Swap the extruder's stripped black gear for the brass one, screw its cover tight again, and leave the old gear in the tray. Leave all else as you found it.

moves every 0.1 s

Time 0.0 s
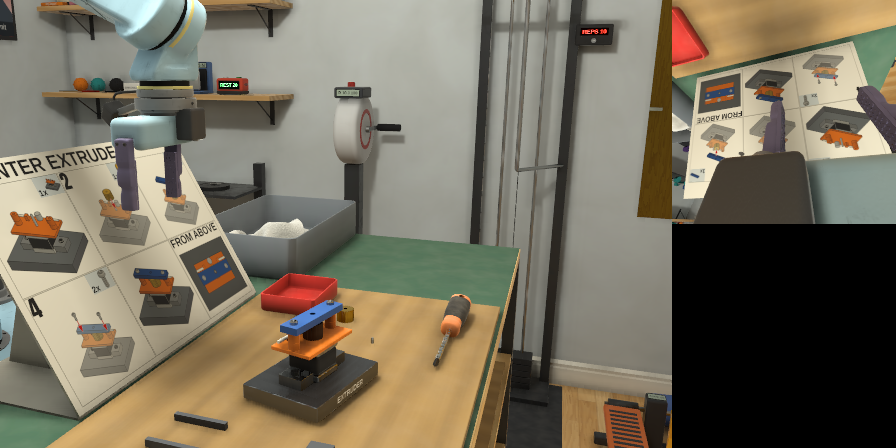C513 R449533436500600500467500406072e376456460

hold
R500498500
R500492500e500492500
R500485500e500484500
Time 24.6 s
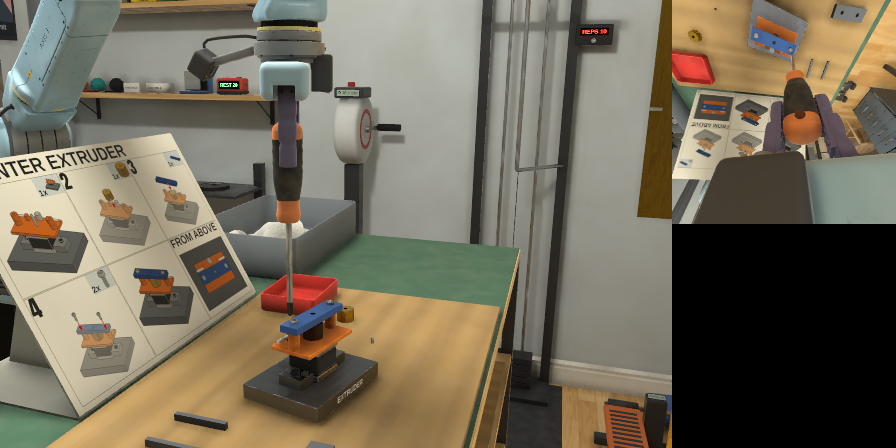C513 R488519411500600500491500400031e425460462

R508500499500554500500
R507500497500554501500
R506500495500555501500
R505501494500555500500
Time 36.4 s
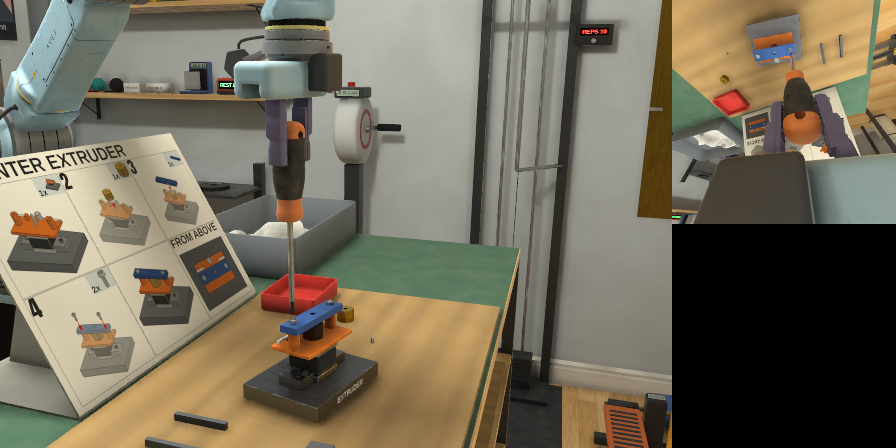C513 R490519411499600500442500418031e429462464

R504500494500555500500
R503500493500555500500
R502500492500556501500
R501500493500555501500
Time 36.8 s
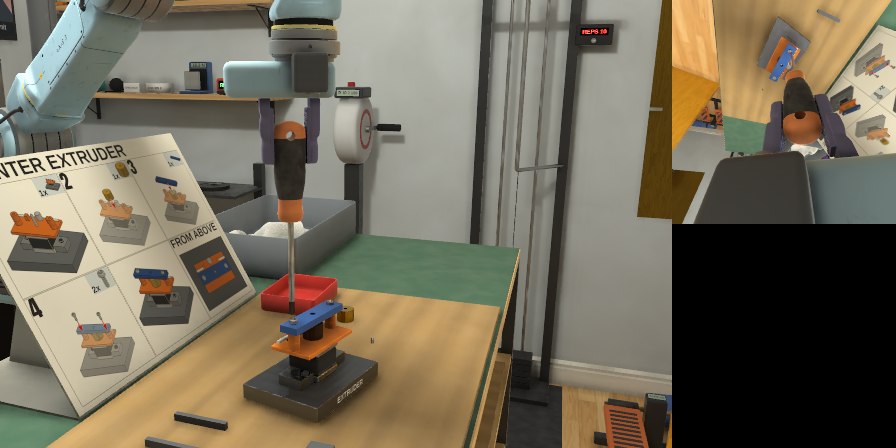C513 R492519408499600500401499490031e433467465

R499500492500555500500
R497500493500555500500
R495501494501554500500
R494500495500553500500e502500500
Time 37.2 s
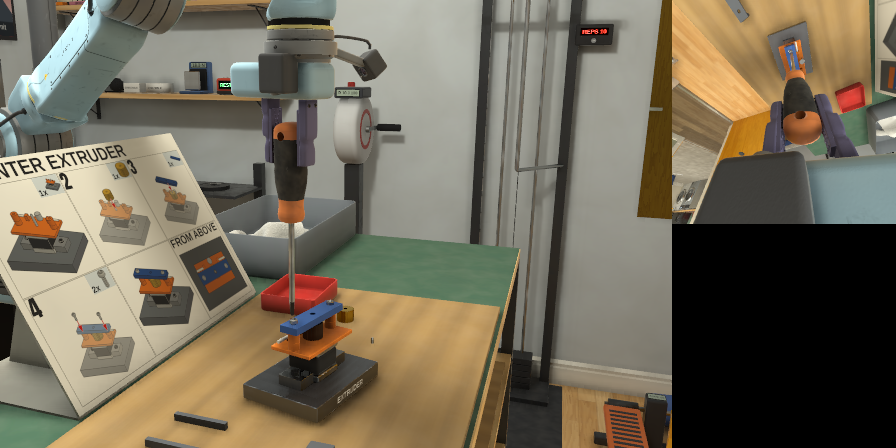C513 R490519405500600501427499568031e436470465

R494499496500553501500e501499502
R493499498500552501500
R493501499500553500500
R492500500500553500500
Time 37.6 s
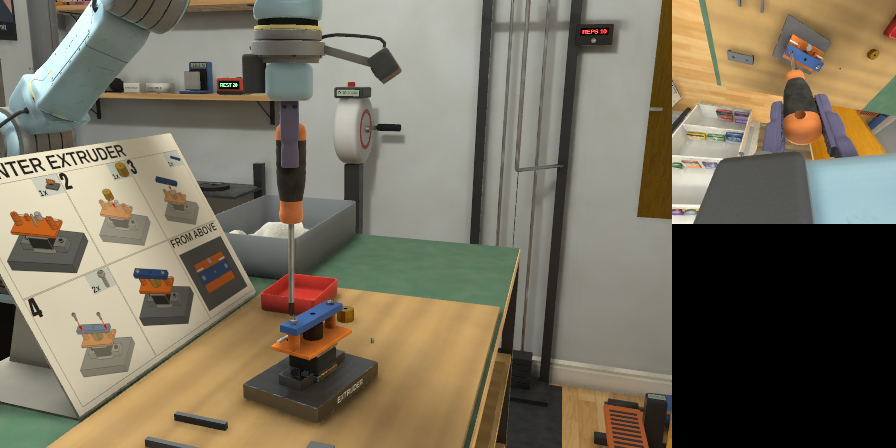C513 R487519403500600500500500600031e437469467

R493499502500549500500
R495500502500533500500
R498500501500512500500
hold
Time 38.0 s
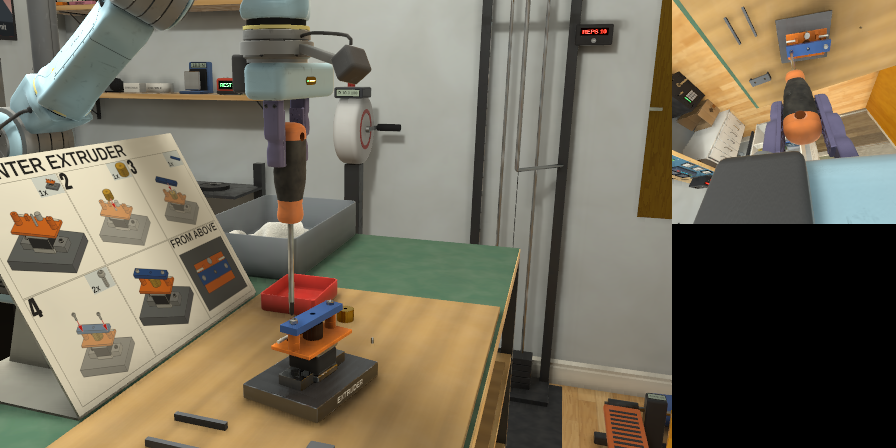C513 R485519404500600500547500588031e438467470

hold
hold
hold
R501504500
R503508500500497500500
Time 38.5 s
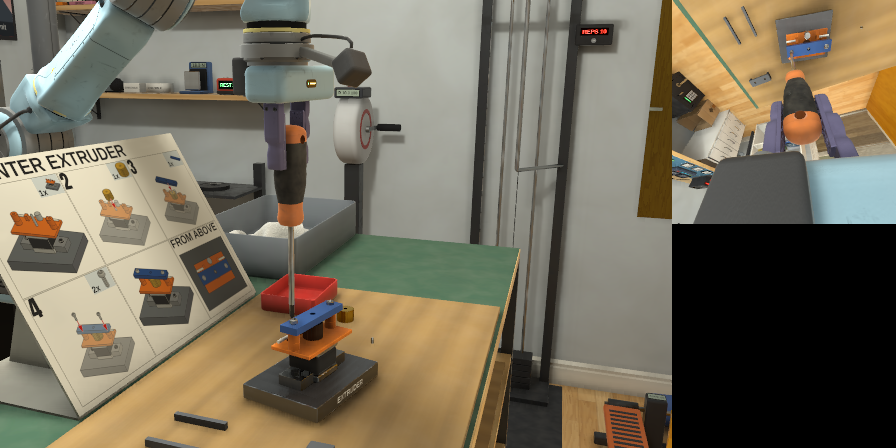C513 R485520404500600500546500589031e438467470

R505506499500478500500
R506503499500457500500
R506502499500448500500
R506502500500447500500
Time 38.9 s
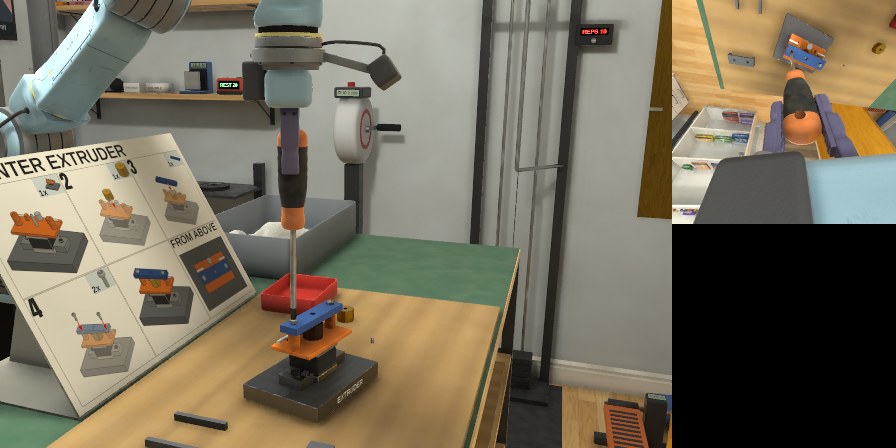C513 R488521404500600500485500599031e437469467

R506502501500446500500
R506502503500446500500
R505502504500446500500
R504502505500445500500
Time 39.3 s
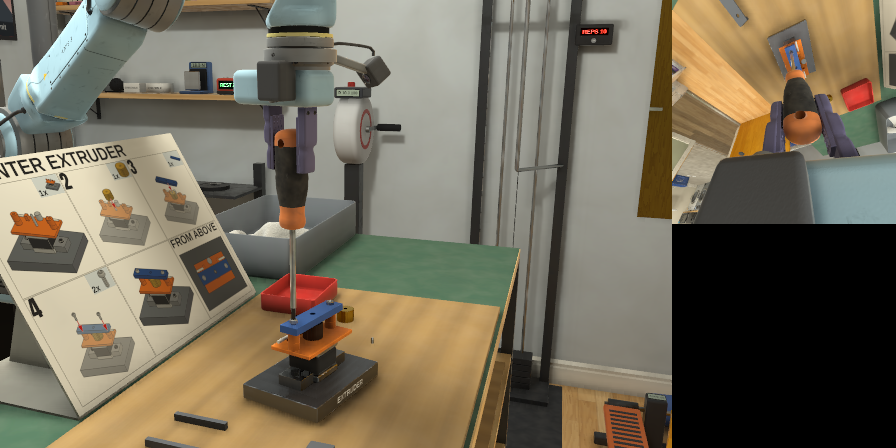C513 R491521405500600500417500556031e435469465

R503502506500443500500
R502502507500445500500
R500502507500445500500
R498502507500444500500
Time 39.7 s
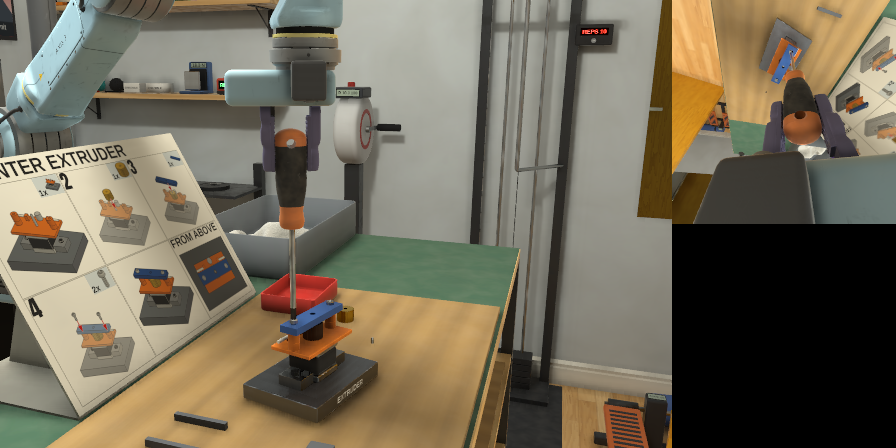C513 R492521408500600500403500475031e433466464

R497502507500443500500
R496502506500444500500
R494502505500444500500
R493501504500445500500
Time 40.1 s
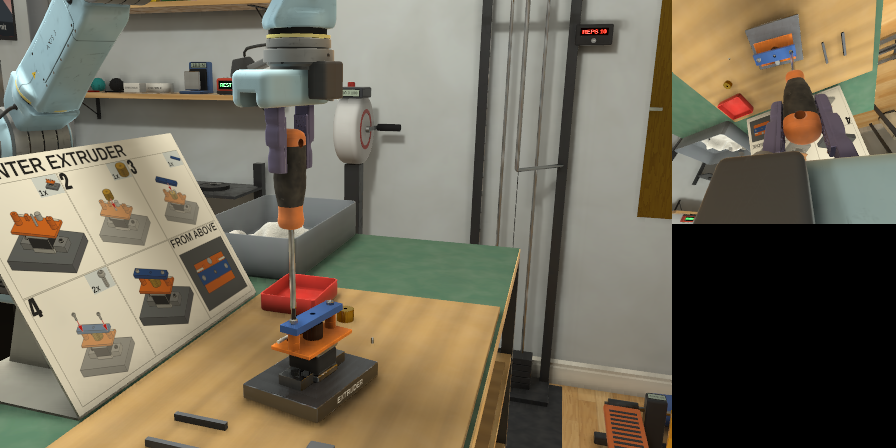C513 R490521411500600500455500411031e428462463

R492501503500445500500
R492501501500447500500
R491501500500447500500
R492501498500447500500
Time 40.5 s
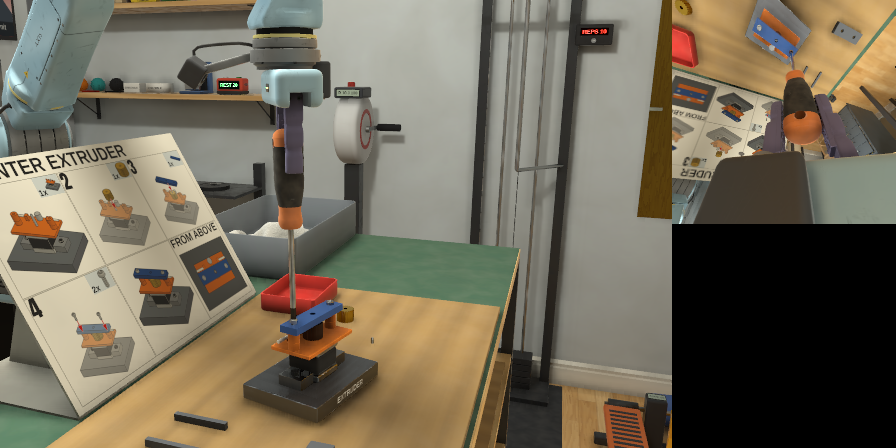C513 R486521411501600499535499406031e422459461

R492501497500449501500
R493501495500450501500
R494501494500450501500
R495500494500454501500e492506488
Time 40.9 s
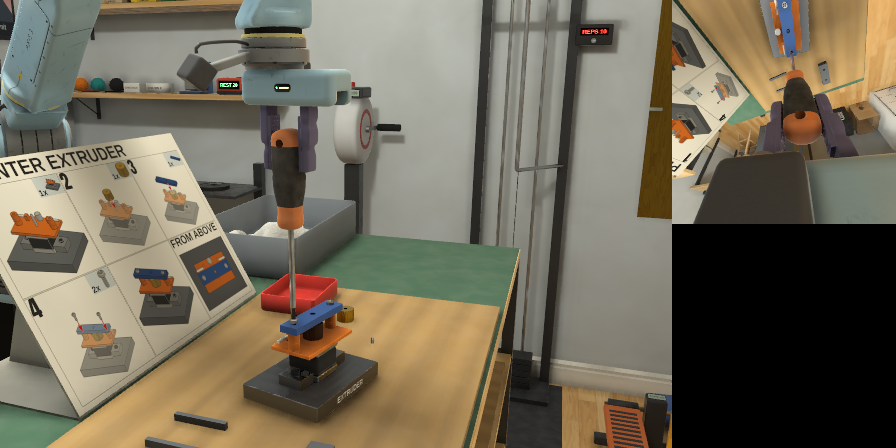C513 R484521410501600500590499457031e418459457

R496497496500471501500e495504492
R497493498500492501500
R500493502500517501500
R504497506500538501500
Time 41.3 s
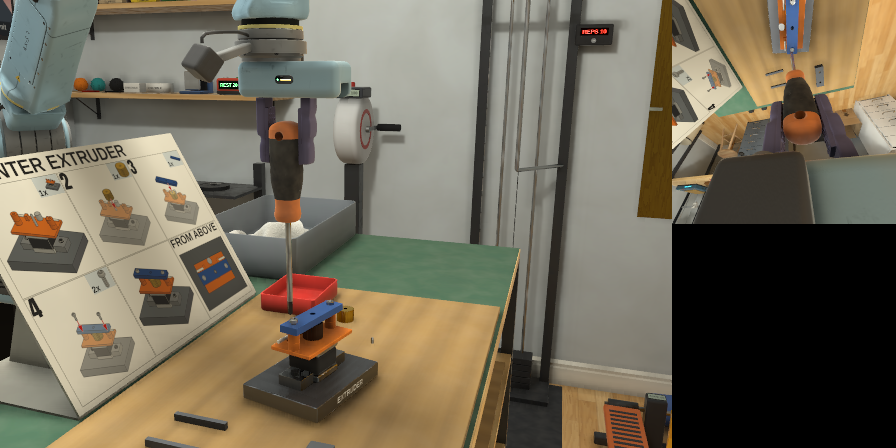C513 R484519409500600500589500455031e417460456

R505499506500548501500
R506499505500550500500
R506499504500550500500
R507500502500551500500
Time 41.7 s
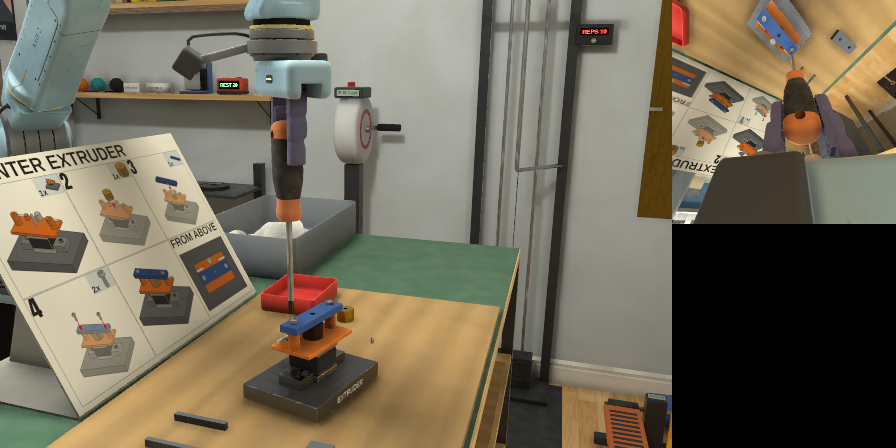C513 R486519411500600500532500405031e421459460

R508500501500552500500
R507500500500552501500
R507500499500553501500
R507500497500554501500
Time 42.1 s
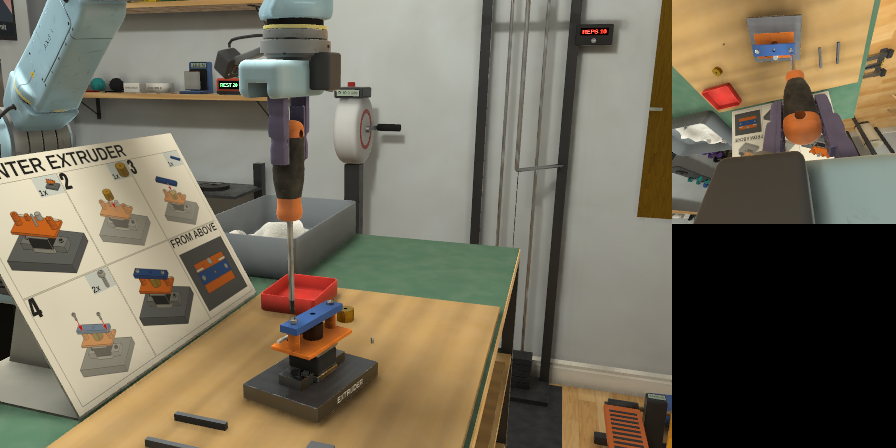C513 R490519411500600500454500411031e427461463

R506500495500554501500
R506500494500556500500
R504501493500555500500
R502501492500555501500
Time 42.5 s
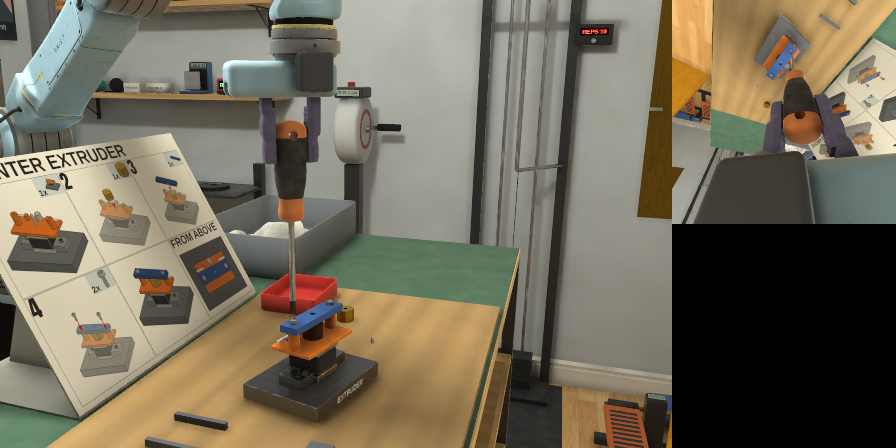C513 R492519408499600500403499478031e432466464

R500500492500555501500
R499500493500554500500
R497500493500555500500
R496501494500555501500
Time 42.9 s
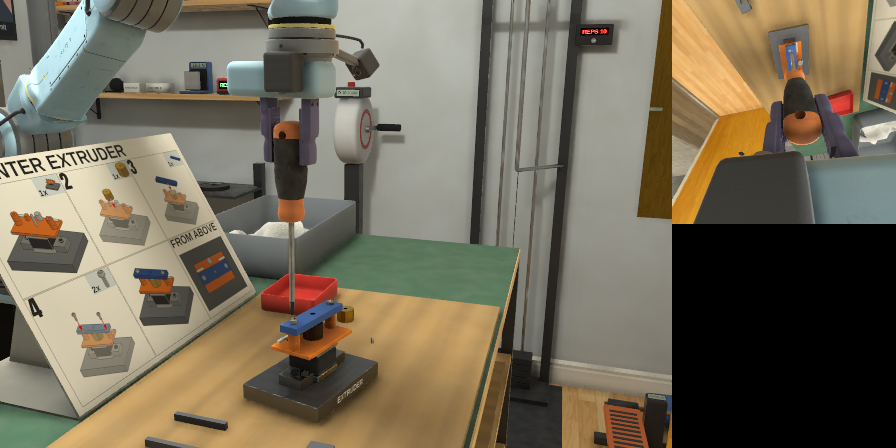C513 R491519405499600500419499558031e435469464

R495500495500555501500
R493499496500552500500
R492500497500552500500
R492500498500554500500
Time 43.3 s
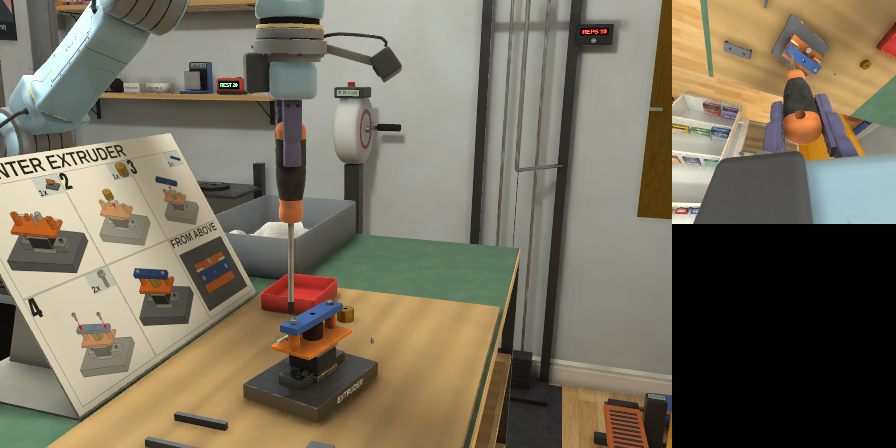C513 R488519403499600500487499599031e437469466

R493500501500553500500
R493499502500551500500e502494509
R495499502500534500500e501495505
R498500500500514500500
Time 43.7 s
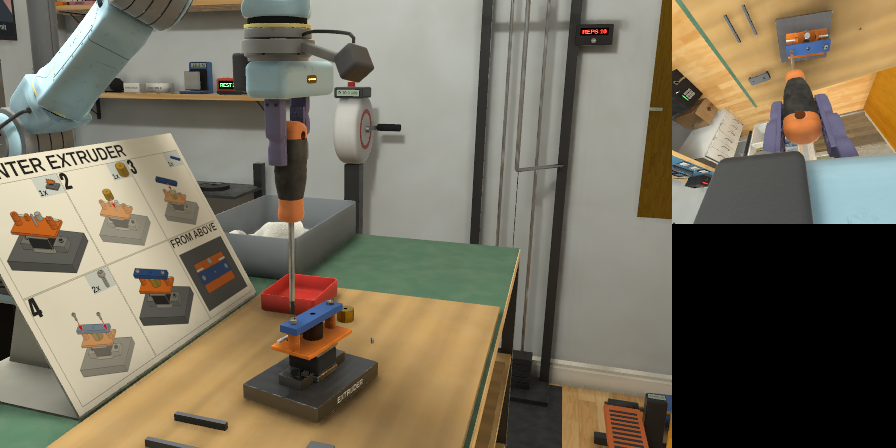C513 R485519404500600500546500589031e438467470

hold
hold
R501505500
R502508500500496500500
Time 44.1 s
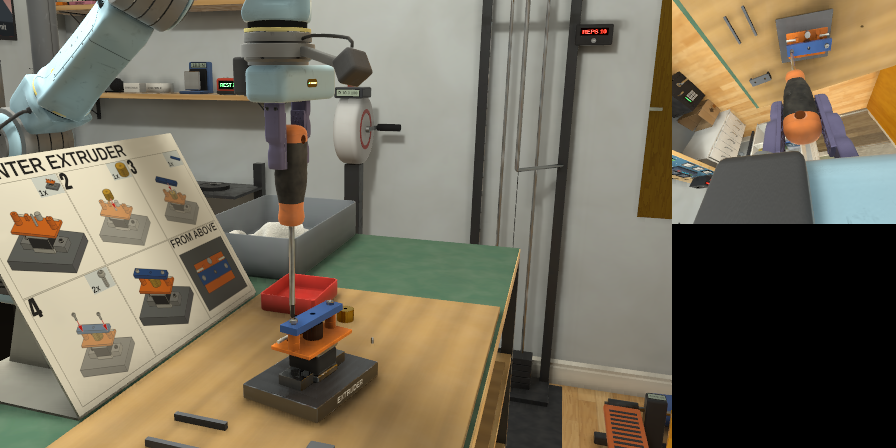C513 R486520404500600500546500589031e438468470

R504506500500478500500
R506503499500458500500
R507502499501448500500
R507502500501446500500
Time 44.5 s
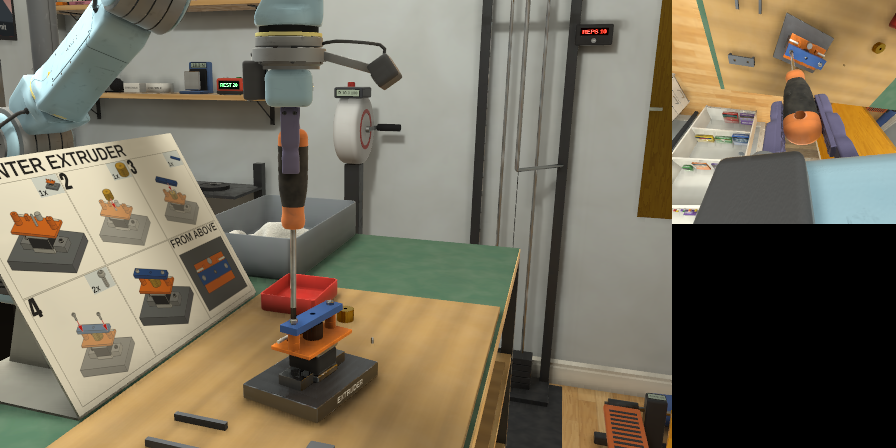C513 R488521403500600500485500599031e437469467

R506502502500446499500
R505502503500446500500
R505502504500446500500
R504502505500445500500
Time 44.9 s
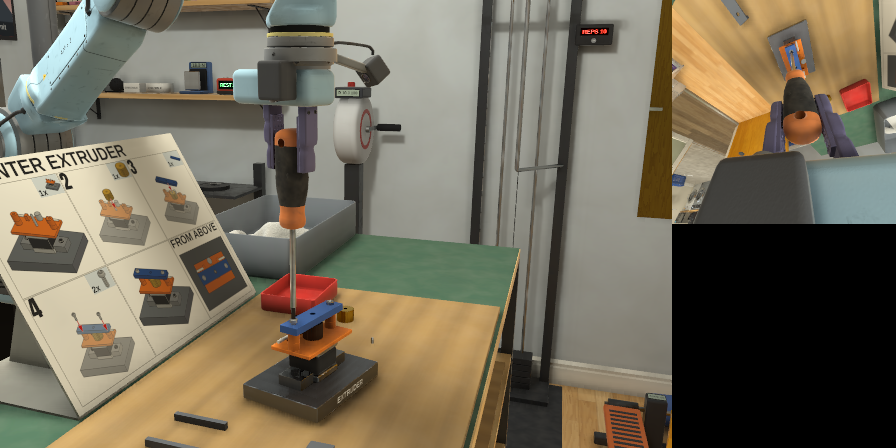C513 R491521405500600500417500556031e435469464

R503502506500445500500
R502502507500444500500
R500502507500445500500
R498502507500444500500
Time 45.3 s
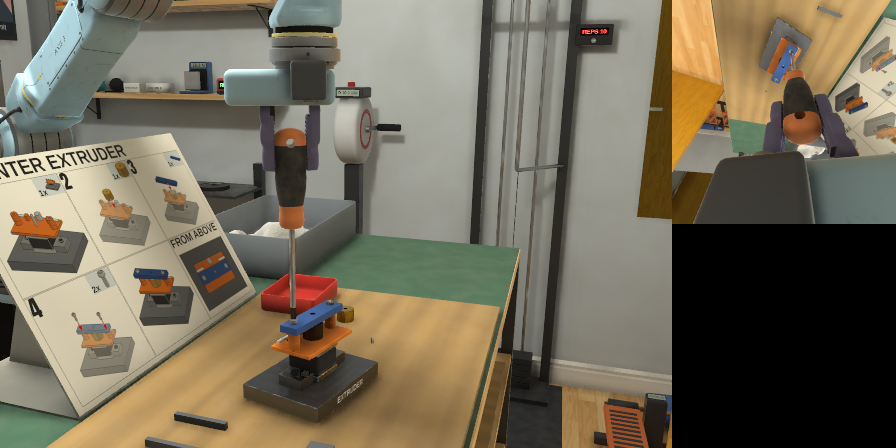C513 R492521408500600500403500475031e432467464

R497502507500444500500
R495502506499444500500
R494502506500444500500
R493502504500445500500
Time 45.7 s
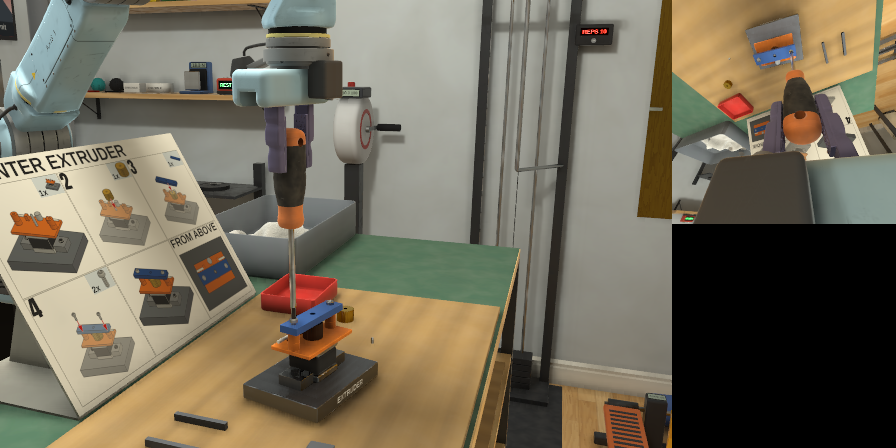C513 R490521411500600500455500411031e428462463

R492502502500446500500
R492502501500446500500
R492502499500447500500
R492502498500447500500
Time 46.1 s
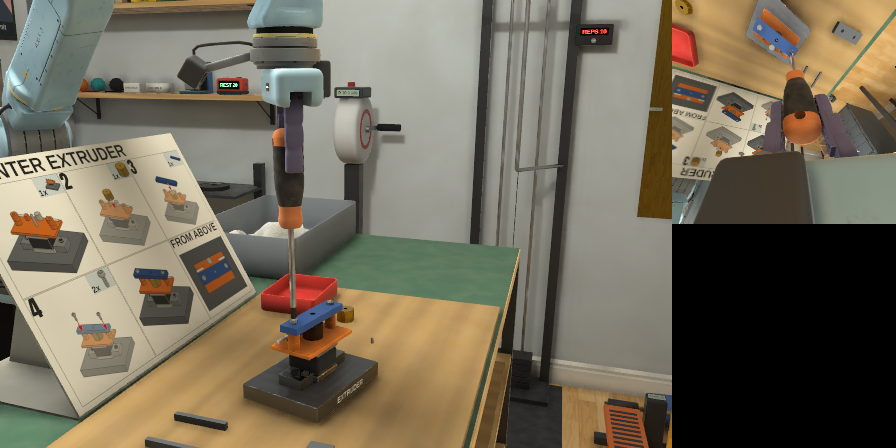C513 R487521411500600500525500403031e422459461

R493502496500449500500
R493501495500449501500
R494501494500450501500e490504488
R495501494500453500500
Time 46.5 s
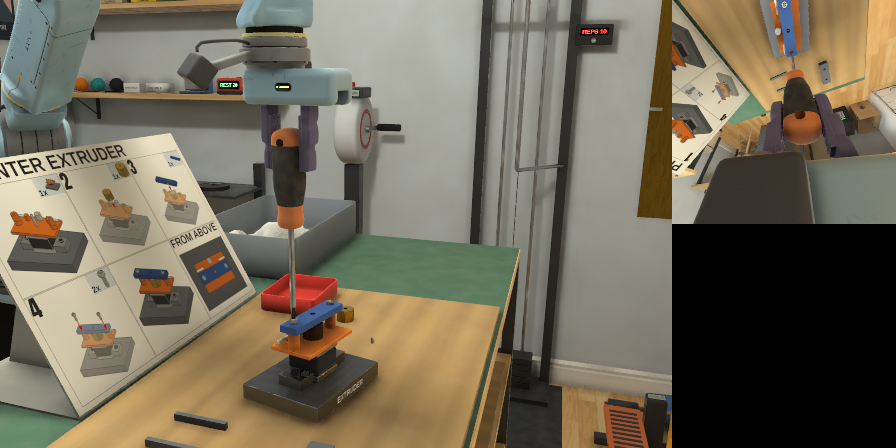C513 R484521409501600500590499457031e418460457

R496497496500470500500
R498493499500492501500
R500493502500517501500
R503497505500538501500
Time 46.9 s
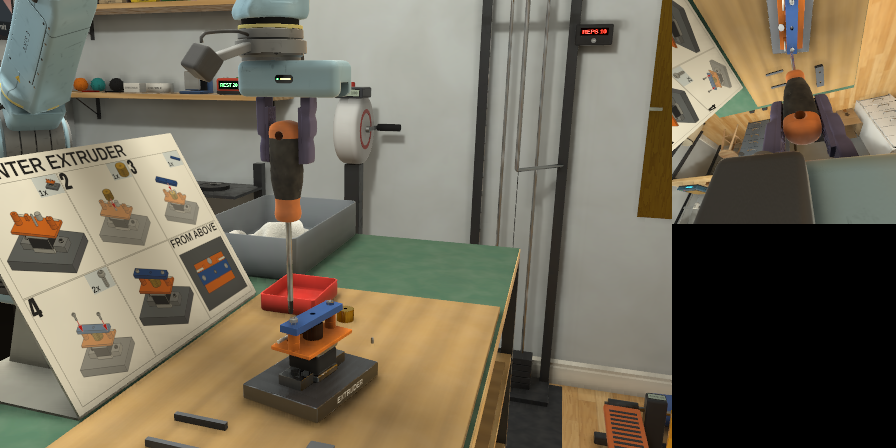C513 R484519409500600500589500455031e417460456

R505500506500547501500
R506499505500550500500
R506499504500550500500
R507500503500551501500
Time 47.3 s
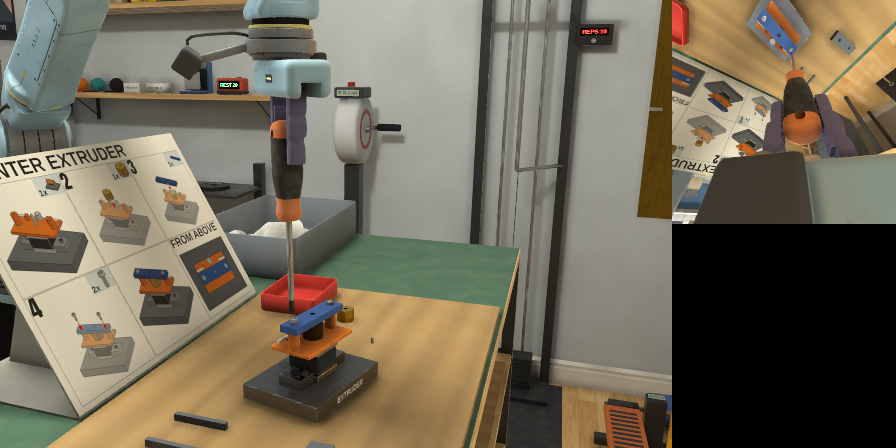C513 R486519411500600500542500409031e421459460

R508500501500553501500
R508500499500552500500
R507500498500552500500
R507500497500554501500
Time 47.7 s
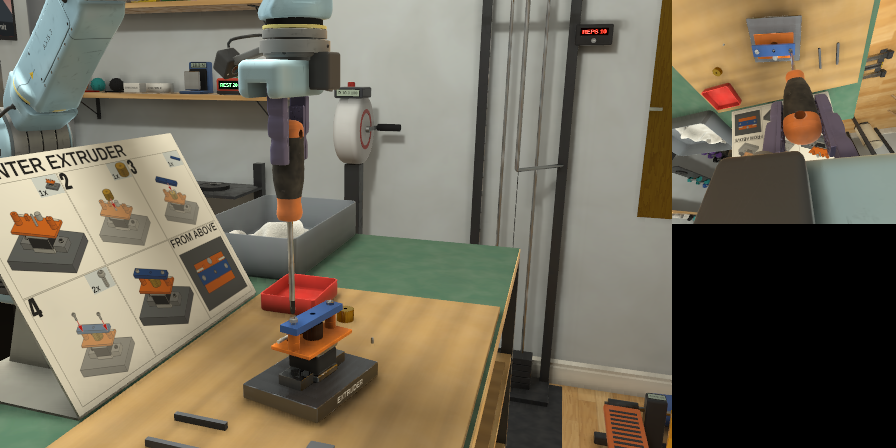C513 R490519411500600500453500412031e426461463

R507500496500554501500
R505500494500555501500
R503501493500556501500
R502501493500555500500
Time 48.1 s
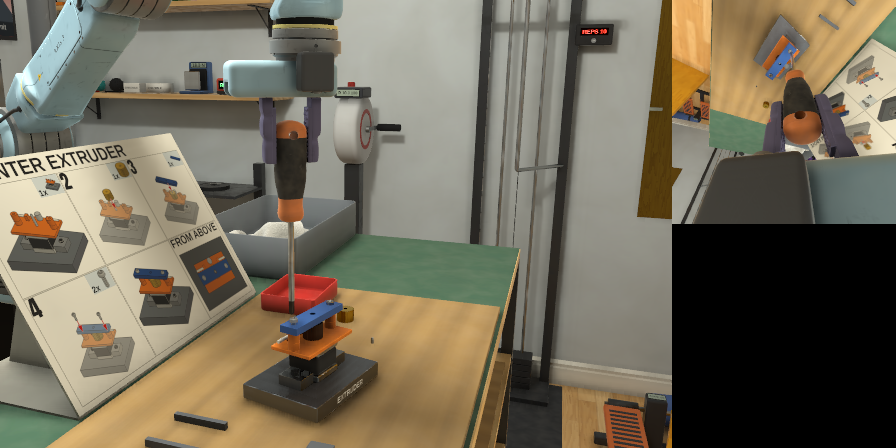C513 R492519408499600500403499477031e432466464

R500500492500555500500
R499500492500556500500
R498500492500556500500
R496500494501554501500
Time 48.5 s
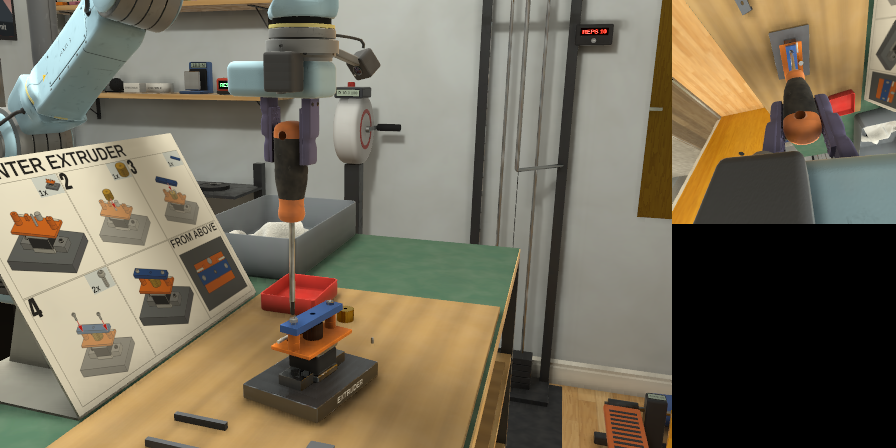C513 R491519405500600500419499558031e435469464

R494500495501553501500
R494500496500553500500
R492500498499554500500
R493500499500553501500e499495506
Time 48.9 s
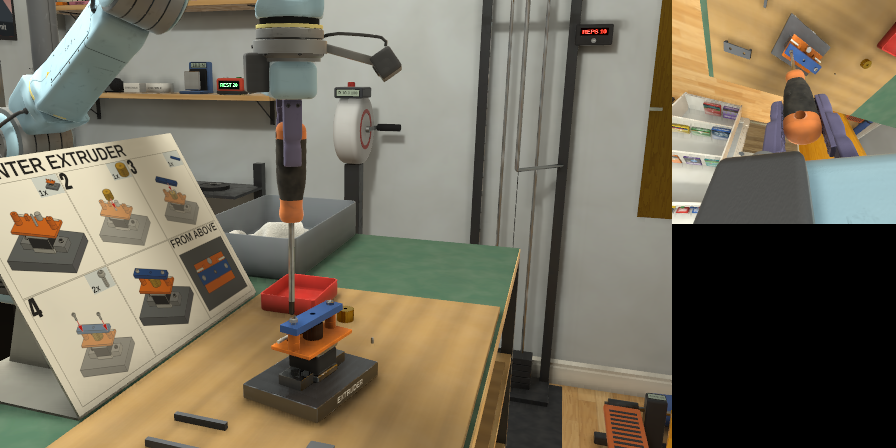C513 R488519403500600500487500599031e436469466

R493500500500552501500e501495506
R492500501500551500500e503495511
R495499503500534500500
R498499501500513500500
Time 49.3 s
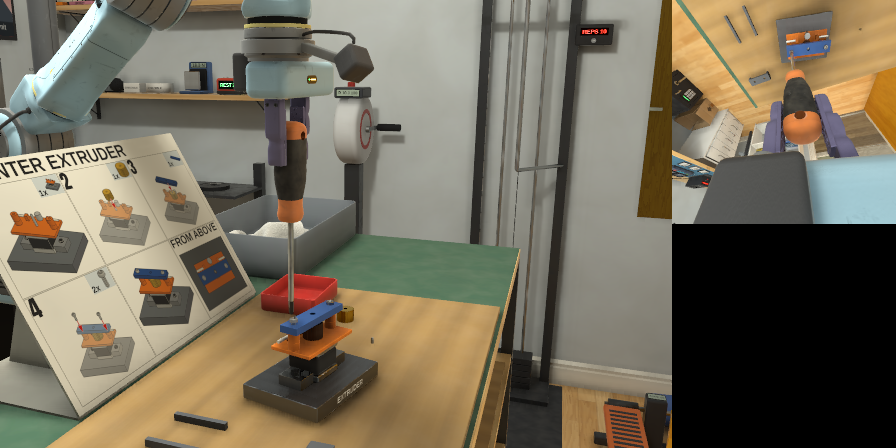C513 R485519404500600500546500589031e437467469

hold
hold
hold
hold
R501505500
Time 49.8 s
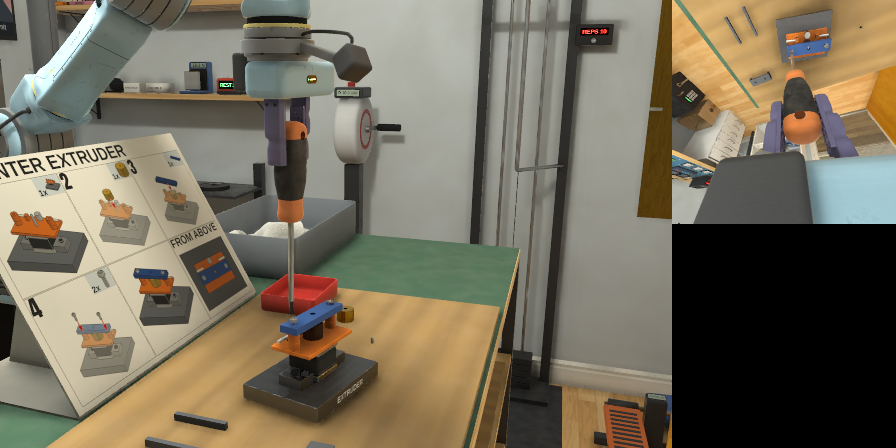C513 R485519404500600500547500588031e437467469

R502509500500497500500
R505507499500478500500
R506503499500457500500
R507503499500448500500
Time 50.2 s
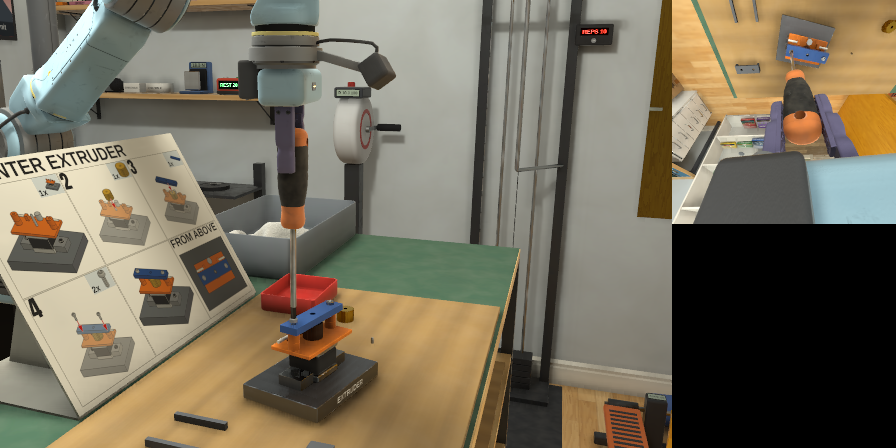C513 R488521403500600500505500600031e437468467

R507502500500447500500
R507502502501447500500
R506502503501446500500
R505502504500445499500
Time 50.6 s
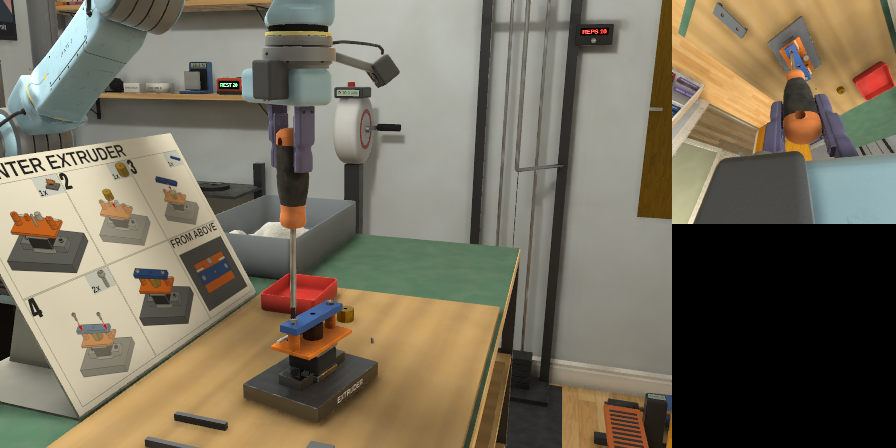C513 R490521404500600500439499579031e436470464

R504502505500445500500
R503502506500443500500
R502502507500444500500
R500502508500443500500
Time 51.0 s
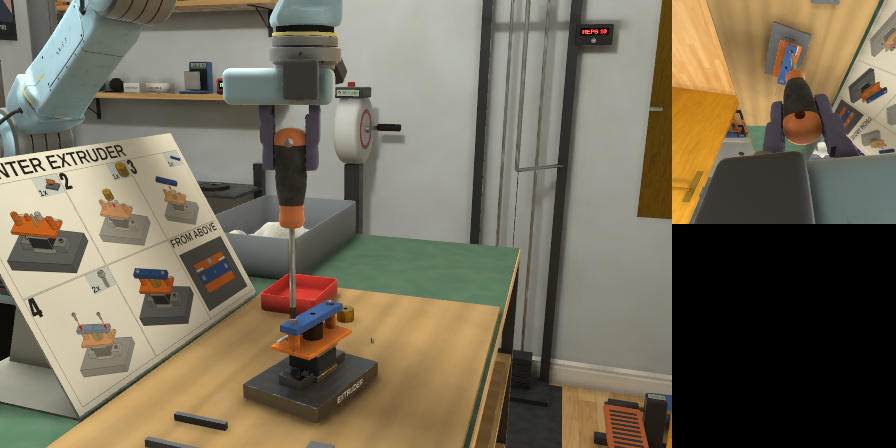C513 R492521408500600500400500496031e433468463

R499502507500444500500
R497502507500444500500
R495502506500443500500
R494502506500444500500
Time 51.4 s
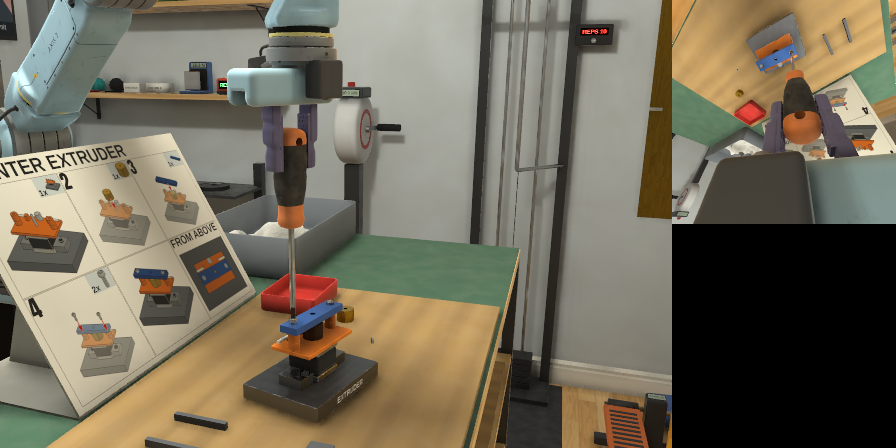C513 R490521411500600500438500421031e429464463

R493502504500446500500
R493502503500447500500
R492502501500447500500
R492502499500446500500
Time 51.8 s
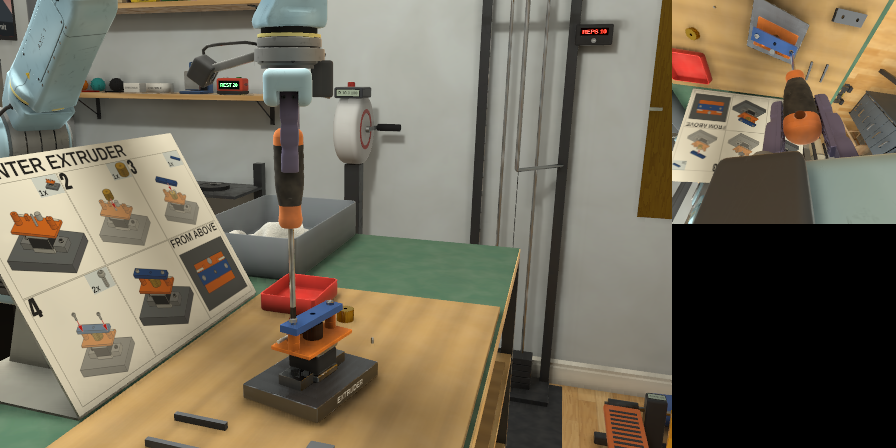C513 R487521412500600499515499401031e424460462

R492501498500448500500
R493501496500449500500e487500488
R493501495500449500500
R494501494501451500500
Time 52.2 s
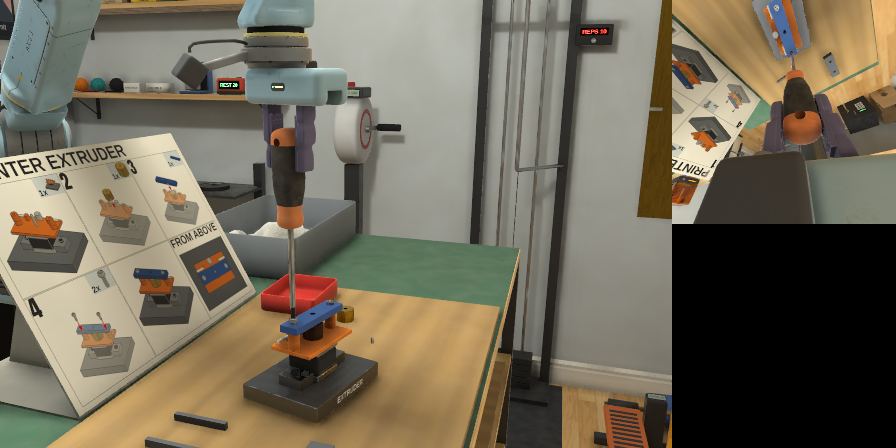C513 R485521410501600500581499441031e418459457

R495501494500453500500
R497497496500470501500
R498493498500489501500
R499493500
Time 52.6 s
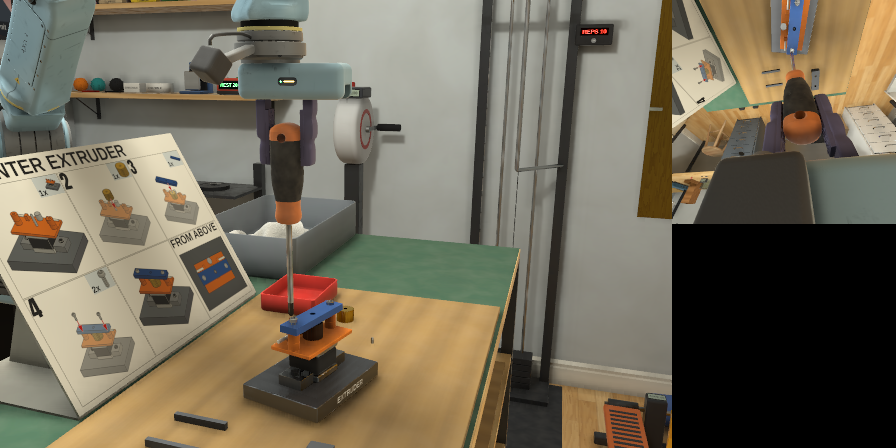C513 R483519409500600500596500473031e416460455

hold
hold
hold
R502499504500521500500
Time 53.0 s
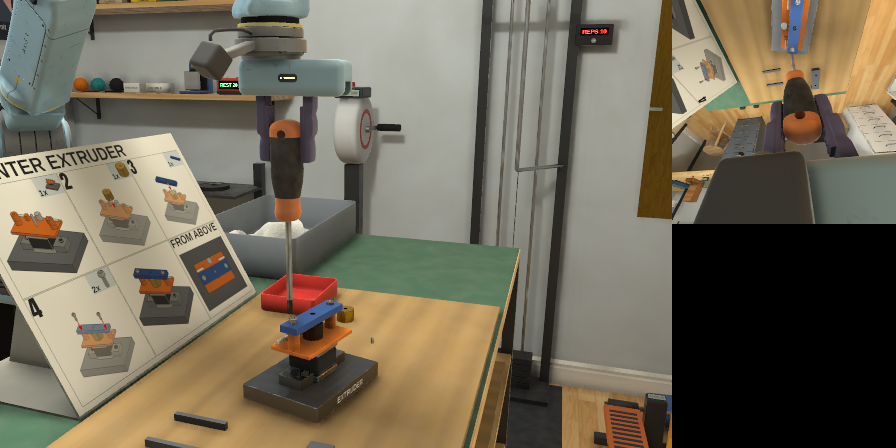C513 R484519409500600500595500468031e417460455

R504498507500542500500
R506497508500548500500
R508497507500549500500
R509498507500549501500
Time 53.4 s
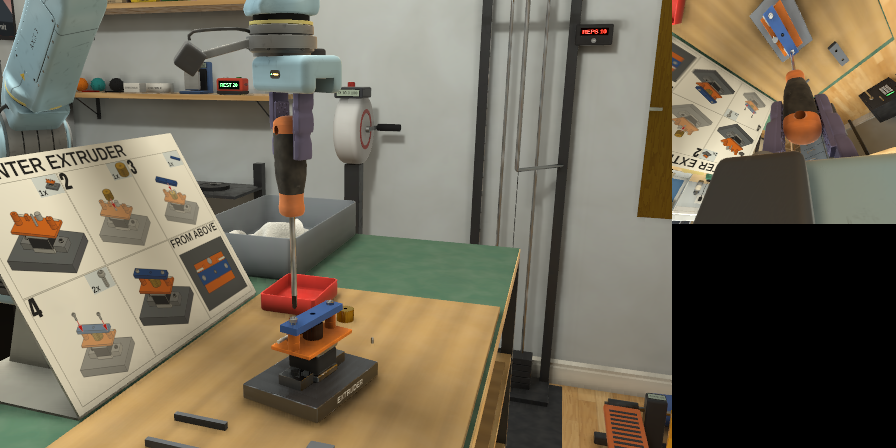C513 R487518412500600500549500413031e420459459

R511498508500550501500
R511498508500550501500
R511499507500550500500
R512499506500552500500
